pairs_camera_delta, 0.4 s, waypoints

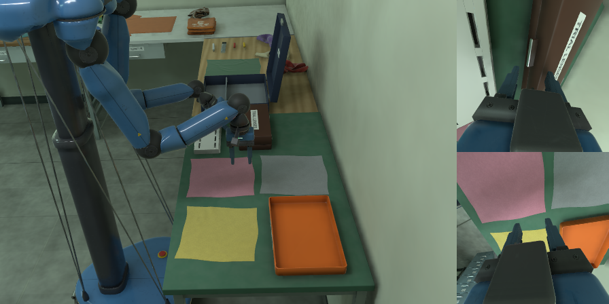R 46 27 1614, 5 82 56, 100 -4 -3, 50. L 15 -124 1966, 67 62 41, 74 -55 -39, 56. Base. Camera 1070, -5 -83 -56

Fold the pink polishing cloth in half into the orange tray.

L: position x=-27 y=+1 z=-46 rotation rx=+0.3 ry=-15.6 rz=+22.9 | base forward=+0 left=+0 turn_left=+0.0
